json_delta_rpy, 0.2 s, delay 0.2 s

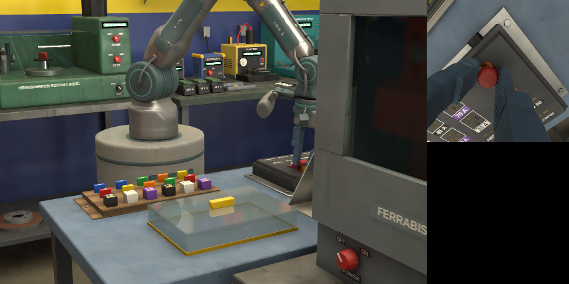R 445 249 75, -9 -6 -99, -85 -51 11, 24. Base. Camera 1660 -702 499, -85 48 -24, 49 87 0

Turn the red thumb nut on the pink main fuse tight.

{"arm": {"position": {"x": 0.9, "y": 5.6, "z": -0.1}, "rotation": {"roll": -0.3, "pitch": -0.1, "yaw": -23.5}, "grip": 0.21}}
